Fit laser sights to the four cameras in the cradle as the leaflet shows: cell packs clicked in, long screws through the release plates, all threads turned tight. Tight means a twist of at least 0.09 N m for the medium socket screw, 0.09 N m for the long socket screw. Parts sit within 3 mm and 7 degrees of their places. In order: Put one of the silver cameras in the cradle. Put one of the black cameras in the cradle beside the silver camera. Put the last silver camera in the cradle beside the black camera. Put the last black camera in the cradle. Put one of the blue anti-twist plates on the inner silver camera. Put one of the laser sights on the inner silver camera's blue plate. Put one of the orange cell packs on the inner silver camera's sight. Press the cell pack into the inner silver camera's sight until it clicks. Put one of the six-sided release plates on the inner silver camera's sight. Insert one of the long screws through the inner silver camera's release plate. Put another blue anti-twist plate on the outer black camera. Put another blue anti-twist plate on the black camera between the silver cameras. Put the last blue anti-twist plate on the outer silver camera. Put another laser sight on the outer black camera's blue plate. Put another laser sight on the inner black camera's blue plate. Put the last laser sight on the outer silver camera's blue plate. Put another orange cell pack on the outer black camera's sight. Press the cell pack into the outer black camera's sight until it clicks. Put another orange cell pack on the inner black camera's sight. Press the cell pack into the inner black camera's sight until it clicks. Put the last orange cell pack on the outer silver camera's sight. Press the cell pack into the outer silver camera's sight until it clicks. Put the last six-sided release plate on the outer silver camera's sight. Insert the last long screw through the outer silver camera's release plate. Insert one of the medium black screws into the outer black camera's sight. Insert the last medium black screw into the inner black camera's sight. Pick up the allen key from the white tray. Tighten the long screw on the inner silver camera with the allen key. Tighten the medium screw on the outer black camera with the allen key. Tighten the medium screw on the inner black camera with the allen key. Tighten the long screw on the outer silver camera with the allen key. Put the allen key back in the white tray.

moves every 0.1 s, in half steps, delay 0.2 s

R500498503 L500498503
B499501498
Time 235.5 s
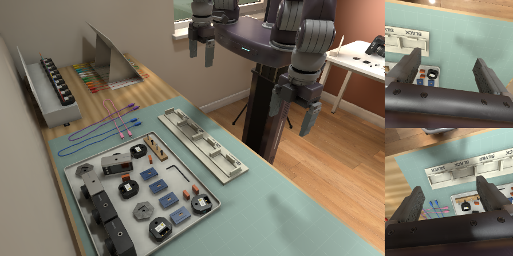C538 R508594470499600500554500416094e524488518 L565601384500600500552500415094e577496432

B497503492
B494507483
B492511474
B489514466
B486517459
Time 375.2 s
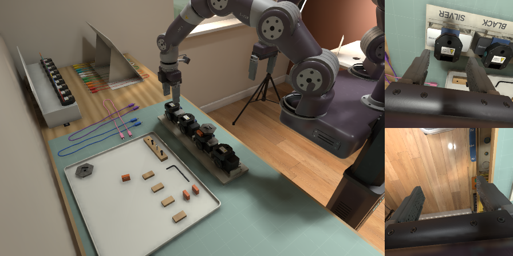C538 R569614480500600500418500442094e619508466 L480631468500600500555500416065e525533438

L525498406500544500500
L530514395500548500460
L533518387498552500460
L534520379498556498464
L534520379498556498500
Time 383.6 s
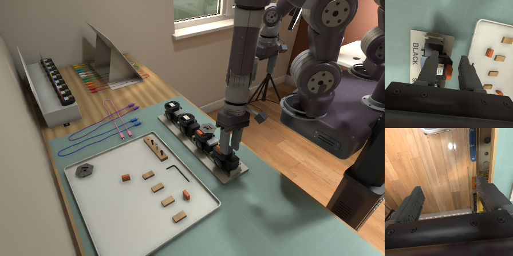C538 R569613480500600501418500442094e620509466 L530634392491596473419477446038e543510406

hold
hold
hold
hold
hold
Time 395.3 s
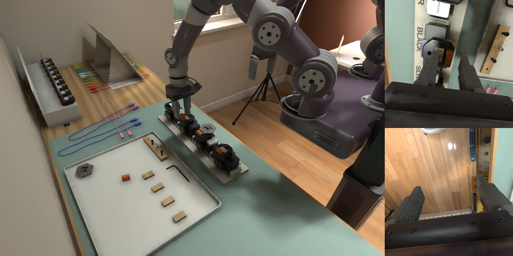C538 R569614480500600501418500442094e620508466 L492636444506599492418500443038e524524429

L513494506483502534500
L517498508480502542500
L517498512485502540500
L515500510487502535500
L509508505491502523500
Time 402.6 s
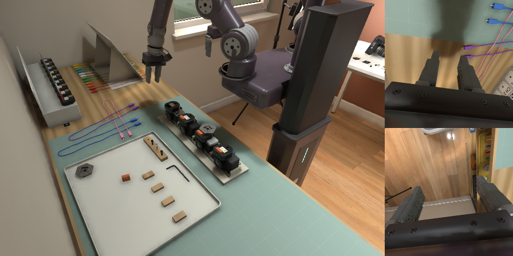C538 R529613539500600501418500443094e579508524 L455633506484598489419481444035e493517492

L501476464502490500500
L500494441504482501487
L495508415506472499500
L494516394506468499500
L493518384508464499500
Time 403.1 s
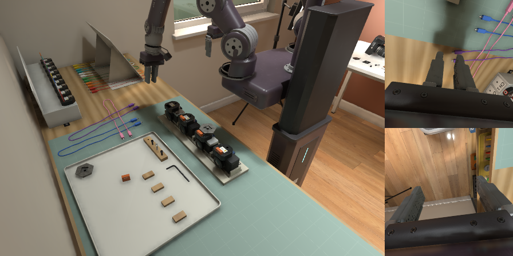C538 R529613539500600500418500443094e579508524 L454630496485598491426482435022e493513486

L493518380508462499500
L494518378506462499500
L492518376504460499500
L492518378504460499500
L492518378504462499500
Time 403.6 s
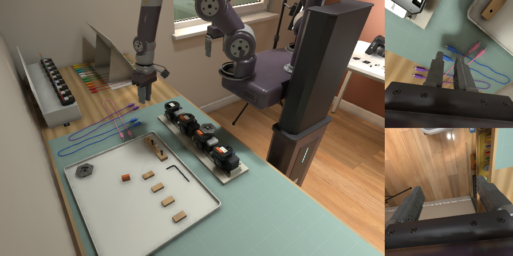C538 R529614539500600500418500443094e579508524 L451636463490599494453490413022e486514466

L492516376504462499500
L492518374504462497500
L494518374504462497500
L494518378503462496500
L492518378503460496500
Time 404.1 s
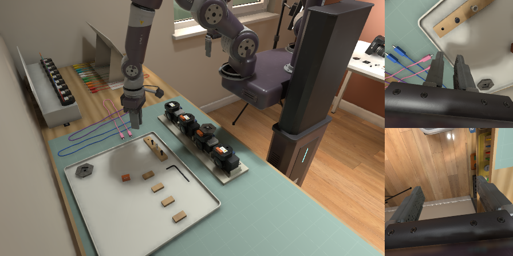C538 R529614539500600500418500443094e579508524 L448641430495600497487497401022e481521442

L491518380503462496500
L494518388502464498500
L494516404500470498500
L495518427498478498500
L497524445498482498500
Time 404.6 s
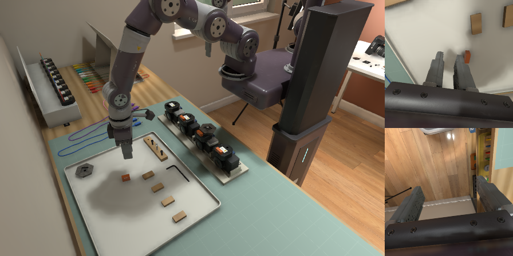C538 R529613538500600501418500443094e579508524 L446647398499600500522501403022e482533421

L498528469
L499528490500496500500
L500516498
L500504500
hold
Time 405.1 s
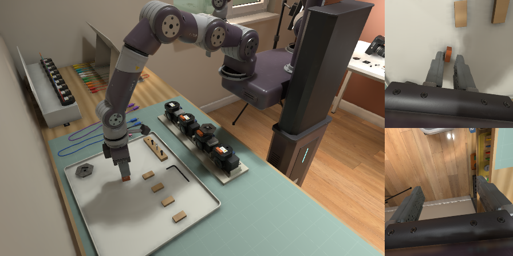C538 R529613539500600501418500443094e579508524 L445654387501600501533500406022e481543414

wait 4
L502498502
hold
hold
hold
L498512500
L494524499
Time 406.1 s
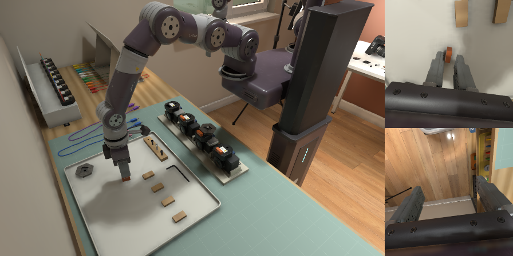C538 R529613539500600501418500443094e579508524 L445654387500600500533500406022e481544413

L496526499
L500522502
L502512502
L502502500500500502478
hold
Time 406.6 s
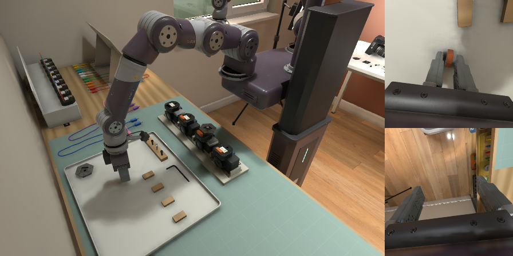C538 R529613538500600501418500443094e579508524 L444660387501600500533500406022e480549413

hold
hold
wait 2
L504494503
L503478506500502500500
L506462513500506500500
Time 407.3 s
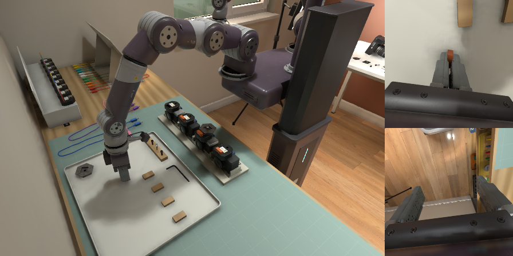C538 R529613539500600501418500443094e579508524 L444660387500600500533500406009e480549413

L514458530500514500500
L522464551500524500500
L529468574500534500500
L536468593500542498500
L541466602500548498500
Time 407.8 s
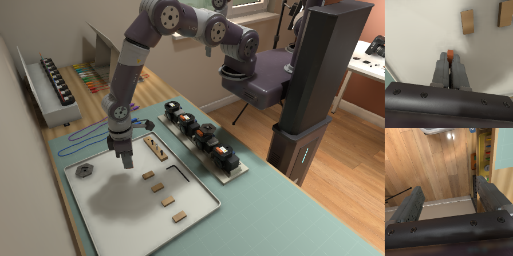C538 R529613539500600501418500443094e579508524 L447651396499600500519500402009e481539417

L545466607502550498500
L546466611502550498500
L544466611502550500500
L544466609502552498500
L544464611502552498500
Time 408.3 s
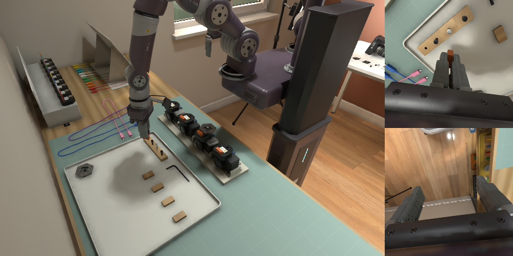C538 R529613539500600501418500443094e579508524 L459643425499600499473499404009e484522433

L544464611502550498500
L544466609502550498500
L540470596502546498500
L534474581502538500500
L526486564502530500500
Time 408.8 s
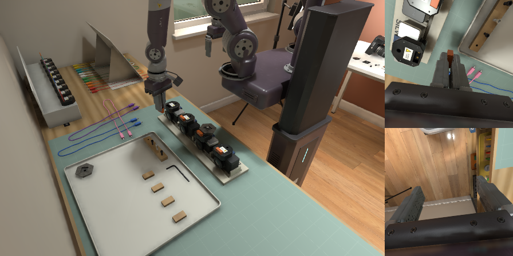C538 R529614539500600501418500443094e579509524 L471634454500600500432500427009e490511453

Re500498500 L520500549502522498500e512502532
L511516528502512498500
L504524513502506500500
L503516504
hold
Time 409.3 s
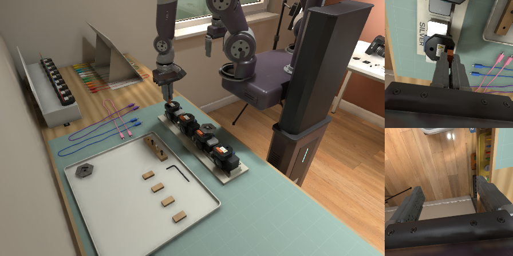C538 R529614539500600501418500443094e579508524 L476634467501600501418501443009e495509464

hold
hold
hold
hold
hold
L502500498
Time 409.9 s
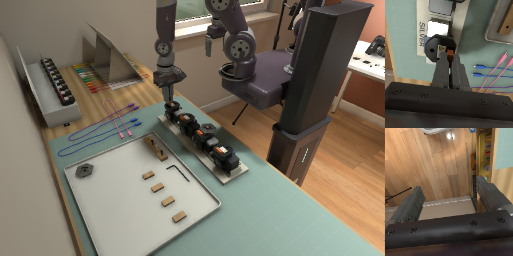C538 R529614539500600501418500443094e579508524 L476635468500600501418501443009e493510465

hold
hold
hold
L502500498498500500500
L500504498
L500508500
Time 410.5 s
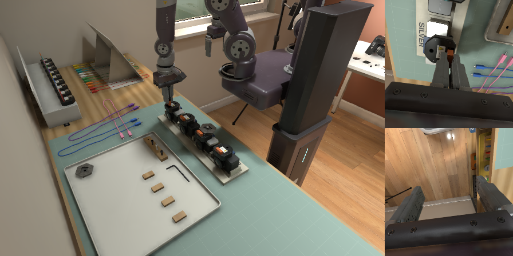C538 R529614539500600501418500443094e579508524 L476635468500600501418501443009e492510465

L502510500
L502508500
L502506500
hold
hold
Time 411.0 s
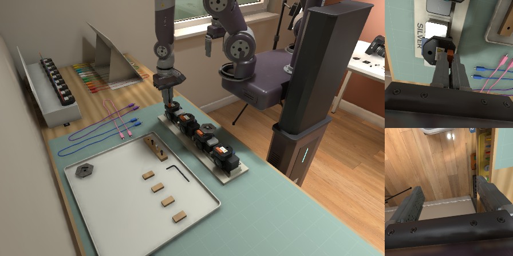C538 R529614539500600501418500443094e579508524 L476638467501600500418500443009e490513465

hold
L502498498500500500529
hold
hold
hold
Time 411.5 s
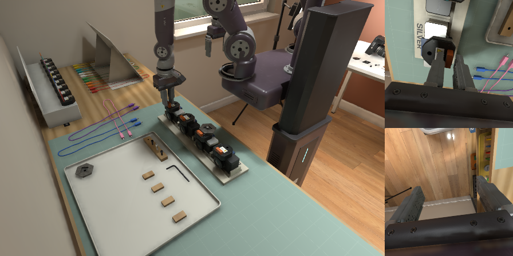C538 R529614539500600501418500443094e579508524 L476638467501600500418501443035e490513465

L502490500
L502476500
Re500498500 L506472501495500505500e536480503
L510478503490500513500
L511488506487500519500
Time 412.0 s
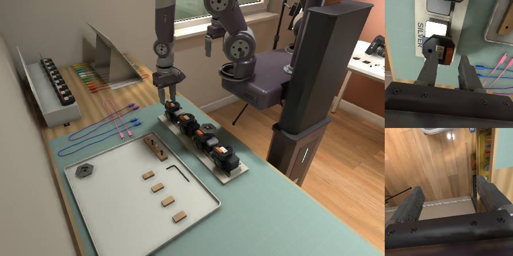C538 R529613539500600501418500443094e579508524 L475635467500600499418500443038e492511465

L511494508485498522500
L515498506483498524500
L518500502483498524500
L516502502481498524500e547520514
L514502504481500524500e511508528
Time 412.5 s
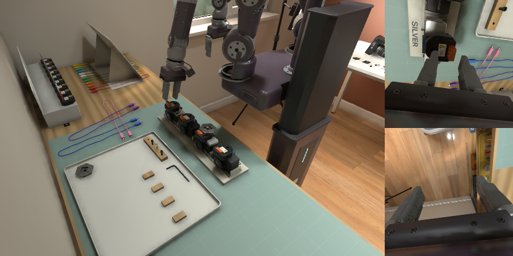C538 R529613539500600501418500443094e579508524 L478633469480597486420475445038e513513468

L507510505487500521500e501514526
L503516504494498511500
L506510501
L504500499500500502500
hold
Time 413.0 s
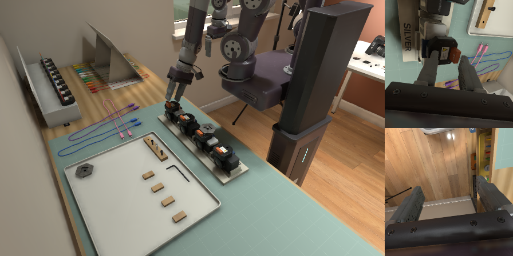C538 R529614539500600501418500443094e579508524 L479636470464590474427456448038e519518473

hold
L502504500502500498500
L502510500
L500512498e485508506
L500508498502500498500
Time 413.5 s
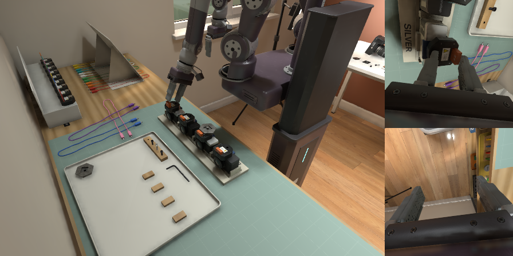C538 R529614539500600501418500443094e579508524 L480637470464590475427456448038e519519473

L500508500505500495500
L500510498505500493500
Re500502500 L500514498507500491500e476502499
L498518498508500489500
L498520498508500489500
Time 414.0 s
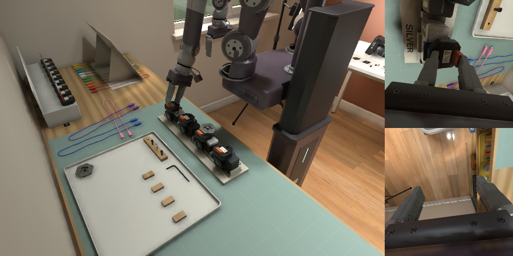C538 R529613539500600501418500443094e578508525 L479638470468592478425461447037e516519473

L500522498508500489497
L500522500508500489500
L500522500508500487500
L498522498508498489500
L498522498505498493500
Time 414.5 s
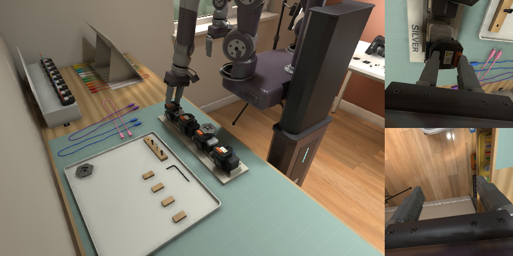C538 R530614539500600501418500443094e578508525 L479639470478596485421473445034e509517472

L498520498505500495500
L498520498503500494500
hold
hold
hold
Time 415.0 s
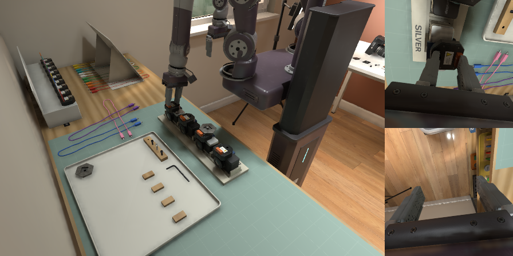C538 R530613539500600501418500443094e578508525 L479640470483598489420480444034e504516471

L500508500
L502494500
L502472500
L502452498502498500500
L497450492502494500500
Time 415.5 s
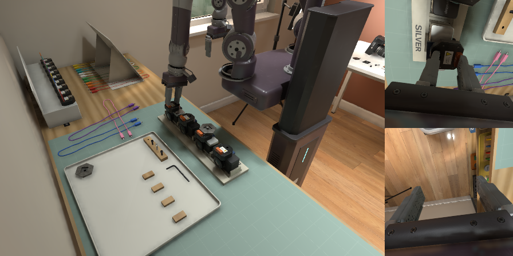C538 R529614539500600501418500443094e578508524 L479639470484598489420481444034e504515471

L486458484502490500500
L470482468504482503500
L456504454504472503533
L440516438506462503500
L427520424507454505500
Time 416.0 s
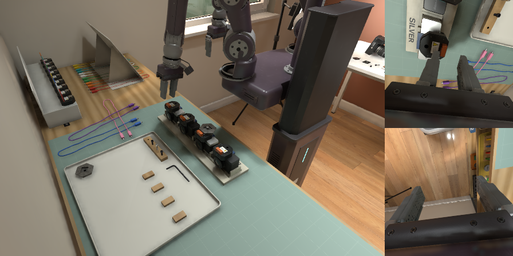C538 R529613539500600500418500443094e578508524 L474630464484598490427482435034e503506467

L426520422507452505500
L425518424505454505500
L422518421505452507500
L418516417505450507500
L416516414507450507500
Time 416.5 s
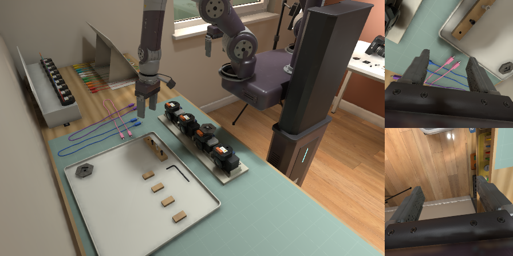C538 R529613539500600501418500443094e579508524 L454637445486599490461486409067e487513454

L415520412507448507500
L417522412507448505500
L418522415507448505500
L418522415505448507500
L418522417505448507500
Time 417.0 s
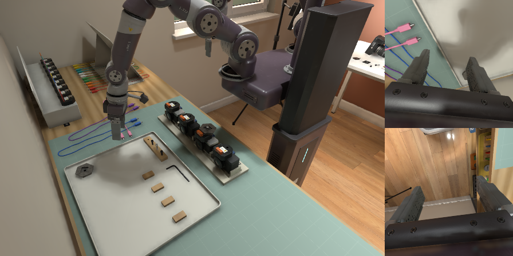C538 R529613539500600501418500443094e579508525 L431643422487599491509493401067e478527439

L425520424505452507500
L436516433505458505500
L448520447503468504500
L461526459501476504500
L477530477501484504500
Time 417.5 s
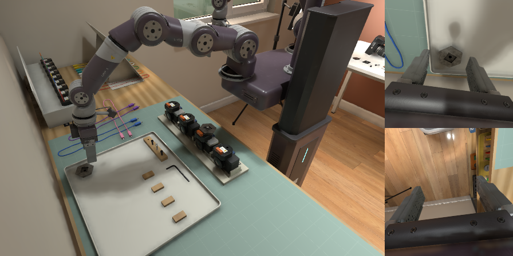C538 R529613539500600501418500443094e579508525 L410649401488599492551499414067e470550428

L489530491
L498520498500498502500
L502508500
hold
hold
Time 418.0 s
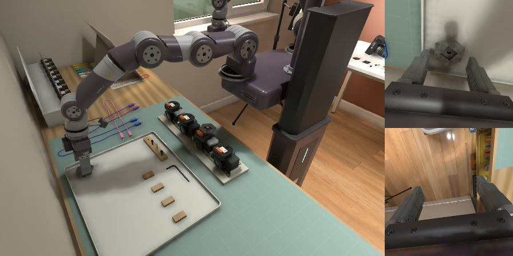C538 R529613539500600501418500443094e579508525 L406656397488599492559501419067e468565426

hold
hold
hold
L504496503
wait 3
L502510500498500500500
L502524500
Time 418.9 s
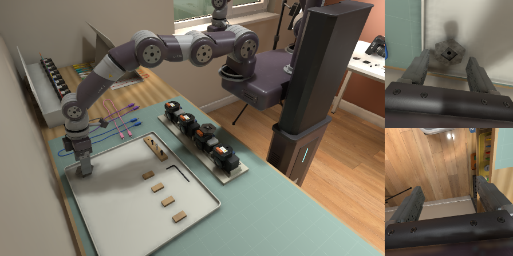C538 R529613539500600501418500443094e579508525 L406656397487599492559501419067e468565426

L502526500
L502518500
L504510501
L502500500500500502460
L502496500500500500460
